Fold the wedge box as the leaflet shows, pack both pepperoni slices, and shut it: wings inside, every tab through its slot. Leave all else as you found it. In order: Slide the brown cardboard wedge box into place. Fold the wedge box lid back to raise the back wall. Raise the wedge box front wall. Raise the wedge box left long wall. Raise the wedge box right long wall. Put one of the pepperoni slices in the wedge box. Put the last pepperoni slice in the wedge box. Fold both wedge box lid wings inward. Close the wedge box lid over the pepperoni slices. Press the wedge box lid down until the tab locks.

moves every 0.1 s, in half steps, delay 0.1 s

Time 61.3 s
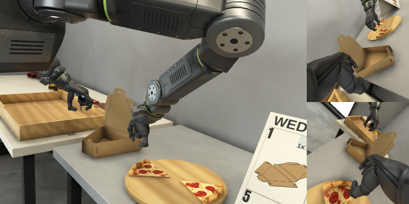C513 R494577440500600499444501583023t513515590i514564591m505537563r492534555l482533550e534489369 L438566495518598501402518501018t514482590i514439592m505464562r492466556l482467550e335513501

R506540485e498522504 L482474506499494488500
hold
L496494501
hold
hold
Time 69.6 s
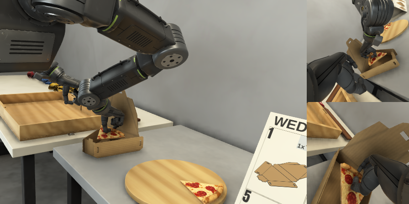C513 R469583486510598514558482580008t515525590i515553592m505538553r491536547l482535543e509502433 L435561496526597500403526497018t514482590i514439592m505464562r492466556l482467550e329507500

R502558499e478554495
R502552499e489556483
R502542499502500499500e492548481
R502528499
hold
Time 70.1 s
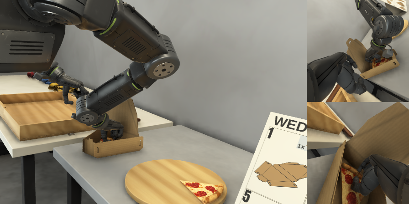C513 R470593486514597519558476578008t515525590i515553592m505538553r491536547l482535543e504510433 L435561496526597500403526497018t514482590i514439592m505464562r492466556l482467550e329507500

hold
hold
hold
R500498497
hold
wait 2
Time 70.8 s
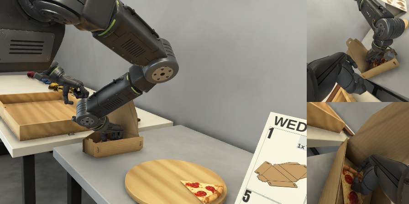C513 R470595486514597519557476578008t514525590i515553591m505538553r491536547l482535543e504512432 L435561496526597500403526497018t514482590i514439592m505464562r492466556l482467550e329507500

R500500497t500505499i501493497
Rt500502500i500497499
Rt500499500i500501500
hold
Rt500498500i500502500
Rt500497501i500503500
Rt499495501i499504500
hold
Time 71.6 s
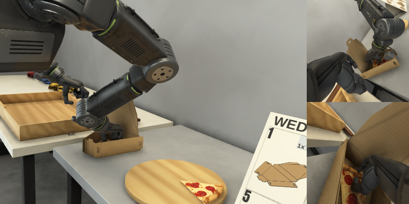C513 R470595486514597519557476578010t514524590i515555592m505538553r491536547l482535543e504512432 L435561496526597500403526497018t514482590i514439592m505464562r492466556l482467550e329507500

Rt500495500
Rt500496500
hold
R500498497
R499494496e503504495
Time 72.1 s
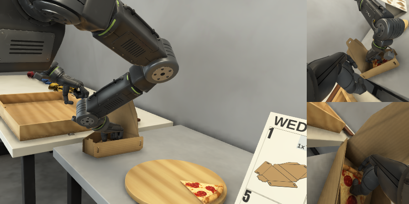C513 R470595486514597519557476578016t514519590i514558592m505538553r491536547l482535543e504512432 L435561496526597500403526497018t514482590i514439592m505464562r492466556l482467550e329507500

R497482492e498478514
R494468489e490440539
R492442486497492502500t500502500m500499502r500500501l500500501e506420533
R491418479491482505500m500499505r500499503l500499503e535424503
R500406454488474507500r500498506l501497504e575438456
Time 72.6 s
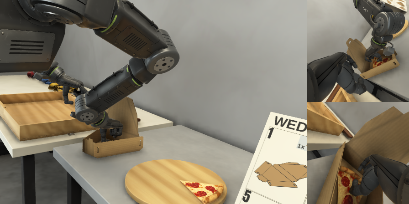C513 R469589485513597519556477580016t514519590i514558592m506537554r491536547l481535543e504506436 L435561496526597500403526497018t514482590i514439592m505464562r492466556l482467550e329507500

R512406424486470508500m500500505r500500504l500499503e591444428
R516428426488476507500m500500505r500500502l501498503
R512456447r500500502
Rl501499502
hold
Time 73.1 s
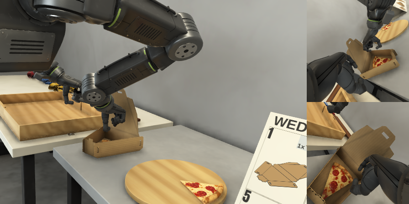C513 R470576474507599513544485588014t514520590i514558592m505537562r492534553l482532548e517496427 L435561496526597501403526497018t514482590i514439592m505464562r492466556l482467550e329507500

Rr500500502l500500501
hold
hold
Rl500501501
hold
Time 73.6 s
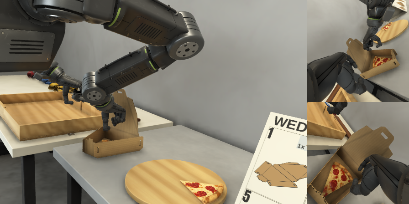C513 R470575474507599512544486589014t514520590i514558592m505537562r492534555l482532549e518495426 L435561496526597500403526497018t514482590i514439592m505464562r492466556l482467550e329507500

R502498499
hold
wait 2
R526496485497512502500t500498501i500502500
R555492472492524506500t499494501i499506500
R589486455487542510500e547478437
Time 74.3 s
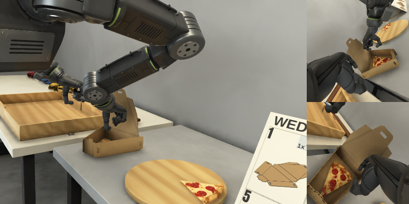C513 R472575473506599511546487588016t514520590i514559592m505537562r492534555l482533550e518495425 L435561496526597500403526497018t514482590i514439592m505464562r492466556l482467550e329507500

R614482441486552511500t500496500e556466420
R626484431486560511500e556464410
R632486421487564510500e553468399
R630494416491564507500e547480392
R629500408495564504500e540484389
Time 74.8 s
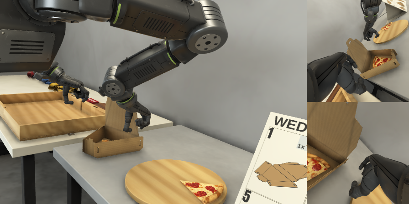C513 R494572461501600502574498567023t514515591i513564592m505537562r492534555l482533550e528490411 L435561496526597500403526497018t514482590i514439592m505464562r492466556l482467550e329507500

R626504405497562502500e533486387
R626506401498562501500e523492390
R620508397500562500500e519490388
R614510392499562498500e512496389
R605510384499560498500e504494392
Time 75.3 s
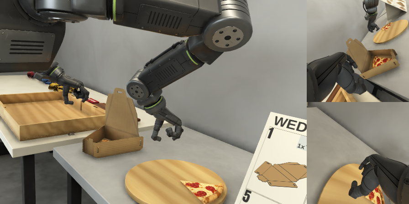C513 R518573443499600500595501531023t514515591i513564592m505537562r492534555l482533550e534487389 L435561496526597500403526497018t514482590i514439592m505464562r492466556l482467550e329507500

R597512378499560498500e498494392
R589512371499560498500
R585514369499560498500
R579520374499558498500
R572528382499554498500
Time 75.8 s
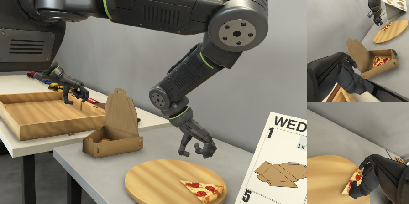C513 R536576420499600500600501492023t514515591i513564592m505537562r492534555l482533550e534487367 L435561496526597500403526497018t514482590i514439592m505464562r492466556l482467550e329507500

R555540408500542497500
R539550436499528498500e491522476
R521540465e495522491
hold
hold
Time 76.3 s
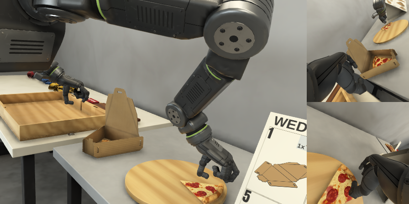C513 R545584405500600500595500469023t514515591i513564592m505537562r492534555l482533550e531489357 L435561496526597501403526497018t514482590i514439592m505464562r492466556l482467550e329507500

hold
R498500497
hold
hold
R497508500
R497518500
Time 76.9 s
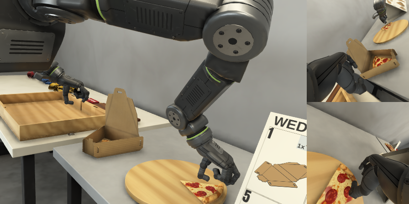C513 R546584405500600500595500469023t514515591i513564592m505537562r492534555l482533550e531490357 L435561496526597501403526497018t514482590i514439592m505464562r492466556l482467550e329507500

R497530500500498500500
R497536500e500524513
R498538497e500524513
R496532498
R498522497
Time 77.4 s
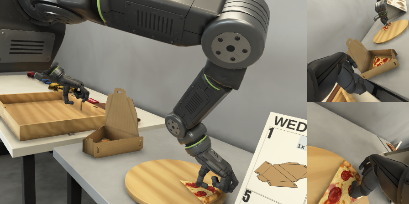C513 R545590405500600500595500470023t514515591i513564592m505537562r492534555l482533550e531493359 L435561496526597501403526497018t514482590i514439592m505464562r492466556l482467550e329507500

hold
R499504498
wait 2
Rt501504500i501495500
hold
Ri501495500
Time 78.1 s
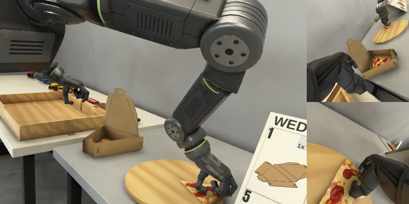C513 R545592405500600500595500470022t514515590i513563592m505537562r492534555l482533550e531495360 L435561496526597501403526497018t514482590i514439592m505464562r492466556l482467550e329507500

Rt500503501i500495500
Ri500495500
Rt500503501i500495500
Rt500503500i500500499
Rt500504500
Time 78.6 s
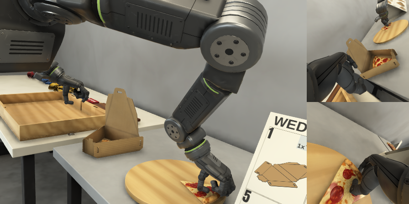C513 R545592405500600500595500470014t514520591i514556592m505537562r492534555l482533550e531495360 L435561496526597501403526497018t514482590i514439592m505464562r492466556l482467550e329507500

Rt500500499i500497499
Rt500502499i501494498m500500499r500500499l500500499
Rt500504498i501491497m500500497r500500497l501500498
Rt501506498
Ri502491497m500500497l501500498
Rm500500497r500500498l500500498
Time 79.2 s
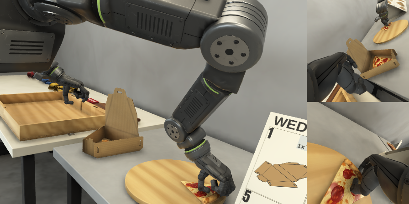C513 R545592405500600500595500470012t514522590i514556592m506537559r492534553l483533548e531495360 L435561496526597501403526497018t514482590i514439592m505464562r492466556l482467550e329507500

Rt500506498r500500498
hold
Rm500500498r500500498l500500498
hold
hold
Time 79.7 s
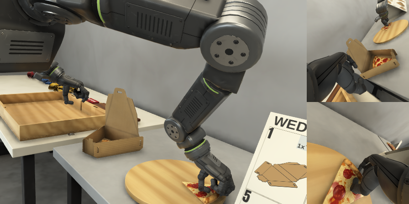C513 R545592405500600500595500470011t514522590i515555592m506537556r492534550l482533546e531495360 L435561496526597501403526497018t514482590i514439592m505464562r492466556l482467550e329507500

R500492500m500500498r500501498l500501498
R500482500
R500464500t501506498i501491496m500501498
R497446500502498499500
R489426511502494499500i501492497r500501499l500501499
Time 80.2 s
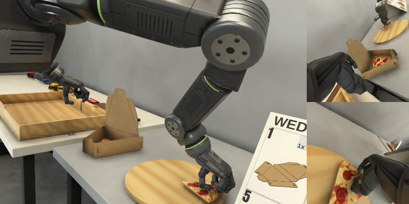C513 R545589405500600500595500470010t514523590i515553591m506537553r492535548l482534543e531494359 L436561496526597500403526497018t514482590i514439592m505464562r492466556l482467550e329507500

R478418527500486500500
R463428557500474500500
R448446582500464500500e514486540
R434466603500454500500e521490572
R425478615500450500500e522498595
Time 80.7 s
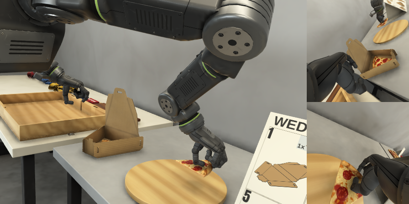C513 R540577414500600500599500483009t514524591i515553592m506538553r492536547l482535542e531490356 L435561496526597501403526497018t514482590i514439592m505464562r492466556l482467550e329507500

R419484620500446500500e519500605
R416488620501444502500e513502607
R410488615501444502500
R402490608501444502500
R393490600500442500500e496506605
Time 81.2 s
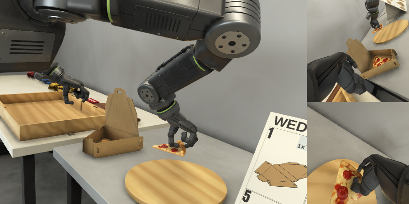C513 R524574437500600500598500519009t514524590i515553592m506538553r492536547l482535542e535490375 L435561496526597501403526497018t514482590i514439592m505464562r492466556l482467550e329507500

R386490595500442500500e490506607
R381490591500442500500e483506610
R379490588501442502500e477506607
R377492587503442500500e469508609
R378496584504442499500e463510605
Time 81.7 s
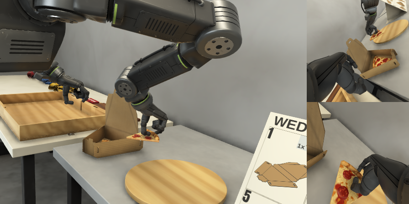C513 R503572455500600499584500554009t514524590i515553592m506538553r492536547l482535542e533492396 L435561496526597501403526497018t514482590i514439592m505464562r492466556l482467550e329507500

R379500583505442496500e457514603
R379506583506442495500e451516600
R383510587509448495500e444520597
R391514591511454494500e438524592
R411514588511468494500e438528580
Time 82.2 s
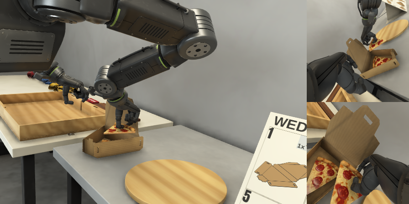C513 R480573472503600503558496581009t514524590i515553592m506538553r492536547l482535542e524494417 L435561496526597501403526497018t514482590i514439592m505464562r492466556l482467550e329507500

R432514579511482494500e444526565
R460510552509492498500t502506497e461518541
R480506529
hold
hold
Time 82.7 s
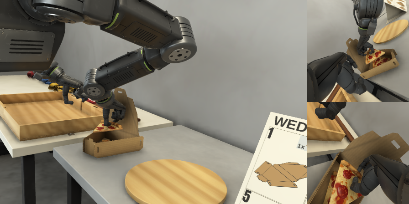C513 R469576485505600508548490587009t515524590i515553592m506538553r492536547l482535542e515498429 L435561496526597500403526497018t514482590i514439592m505464562r492466556l482467550e329507500

hold
hold
R503510500503500498500
R504522502509500495500
R505538503514498492500
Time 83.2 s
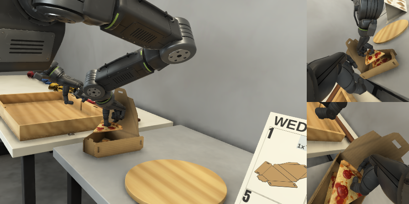C513 R469576485505599510548489587008t515524590i515553592m506538553r492536547l482535542e514499429 L435561496526597500403526497018t514482590i514439592m505464562r492466556l482467550e329507500

R507548505518498491500
R507558505518498491500
R505560503515500493500
R503556500511500494500e483554488
R502546499e488548484
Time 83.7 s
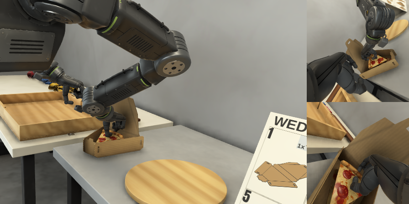C513 R471586487511597520547478585008t516524590i515553592m506538553r492536547l482535542e512507428 L435561496526597500403526497018t514482590i514439592m505464562r492466556l482467550e329507500

R500530497
hold
hold
Rt500505498
hold
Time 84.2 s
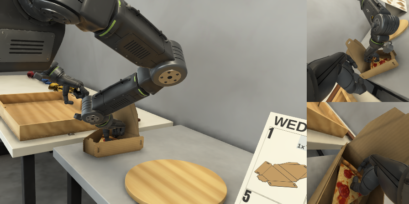C513 R471591487512597521547476585008t516525590i515553592m506538553r492536547l482535542e510513426 L435561496526597500403526497018t514482590i514439592m505464562r492466556l482467550e329507500

hold
Rt499502499i500496498
Rt501500500i500499500
Rt500499500i500501500
Rt500498500i500502500
Rt500497501i500503500
Rt500496501i500503500
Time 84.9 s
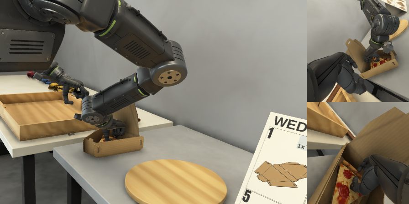C513 R471591487512597521547476585009t516524590i515554593m506538553r492536547l482535542e510513426 L435561496526597500403526497018t514482590i514439592m505464562r492466556l482467550e329507500

Rt500496500i500503500
Rt500496500
Rt499497500
hold
R500498497i500501499
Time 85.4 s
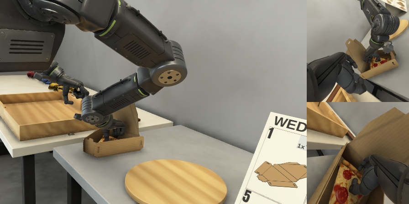C513 R471591487512597521547476585016t516519590i515557593m506538553r492536547l482535542e510513426 L435561496526597500403526497018t514482590i514439592m505464562r492466556l482467550e329507500

R500494497
R499484496
R497470492t500501500
R493456488497498502500t501502500
R488446481492496503500
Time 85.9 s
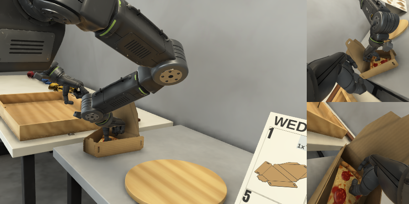C513 R470589487512597521547476585017t515519590i515558592m506538553r492536547l482535542e510512426 L435561496526597500403526497018t514482590i514439592m505464562r492466556l482467550e329507500

R495436461488494507500t500501500m500499504r500498502l500499501e534452488
R506428434485494507500t499501500i499500500m500498506r500498505l500498504e552440472
R513436423485494507500m500498506r500498505l500499503e553442463
R513456439m500500505l501499505
Rm500501504r500500502
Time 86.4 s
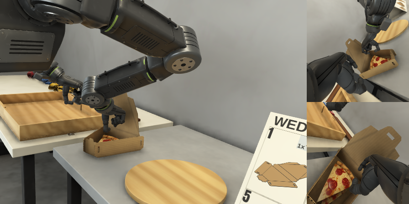C513 R470577477507599514544484588014t515521590i514558592m506536559r492533552l481533546e517504423 L435561496526597500403526497018t514482590i514439592m505464562r492466556l482467550e329507500

Rr500500502l501500503
R501498494498500501500
Rr500500502l500500501
hold
R500498497 Lt500500501i500499501
Rl500500501 Lt501504507i499493508
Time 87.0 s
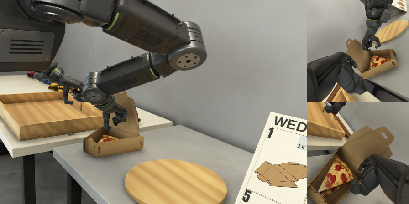C513 R471575475506599512544486589014t515521590i514558592m506537562r492533555l482533549e520501420 L435561496526597500403526497018t514482590i514439592m505464562r492466556l482467550e329507500

Lt500514513i498483513
Lt499524512i499478511
Lt499523506i500482504
Li501489499
Lt500507499
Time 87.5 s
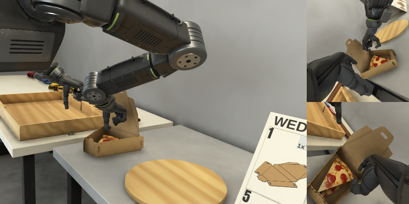C513 R471575475506599512544486589014t515521590i514558592m506537562r492533555l482533550e520501420 L435561496526597500403526497055t513506604i512414605m505464562r492466556l482467550e329507500

hold
hold
Rt500499502i500501502
Rt500494507i499507508
Rt500484513i498518513
Rt499475512i499524510
